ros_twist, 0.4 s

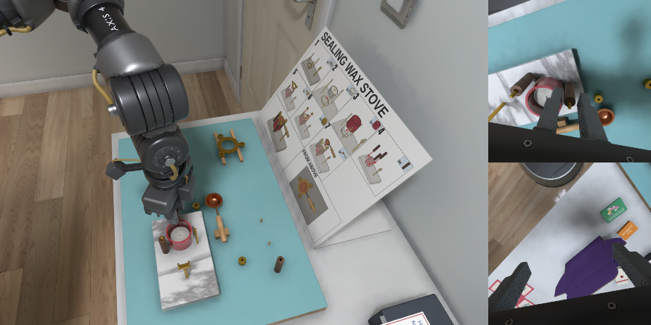R 451 -124 362, 0 0 -100, 36 93 0, 110. L 431 354 91, 0 0 -100, 34 94 0, 23. Base. Camera 512 15 663, 9 62 -78, 100 -9 4

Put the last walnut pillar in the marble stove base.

right_twist: {linear: {x: 0.000, y: 0.000, z: 0.000}, angular: {x: 0.00, y: 0.00, z: 0.00}}
right_gripper: {position: 0.110}
left_twist: {linear: {x: 0.002, y: -0.002, z: 0.036}, angular: {x: 0.00, y: 0.00, z: 0.00}}
left_gripper: {position: 0.022}
cmd_vel: {linear: {x: 0.000, y: 0.000}, angular: {z: 0.000}}
